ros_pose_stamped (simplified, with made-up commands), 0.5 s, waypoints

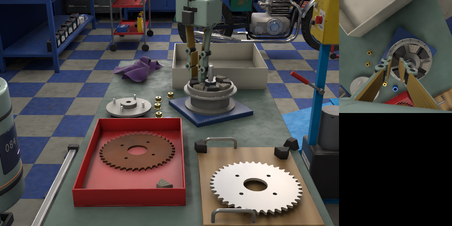R 672 247 113, 0 0 -100, 77 -64 0, 22. Camera 635 -1069 561, -4 91 -41, 100 4 -1
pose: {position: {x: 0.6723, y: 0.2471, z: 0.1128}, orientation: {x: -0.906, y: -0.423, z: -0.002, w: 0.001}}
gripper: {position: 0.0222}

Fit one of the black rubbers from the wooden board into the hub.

pose: {position: {x: 0.6722, y: 0.2462, z: 0.1118}, orientation: {x: -0.906, y: -0.423, z: 0.000, w: -0.003}}
gripper: {position: 0.0372}
